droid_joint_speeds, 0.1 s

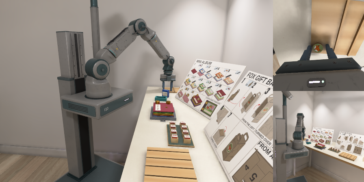R joints -70 46 -6 91 7 44 117, 292 518 18, 0 0 -100, 83 56 0, 48. Torso joints 479. Base. Camera 791 -773 370, -50 83 -26, 86 52 0

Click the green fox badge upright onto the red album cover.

[0.00, 0.00, 0.00, 0.00, 0.00, 0.00, 0.00, 0.75, 0.000, 0.000, 0.000, 0.00]
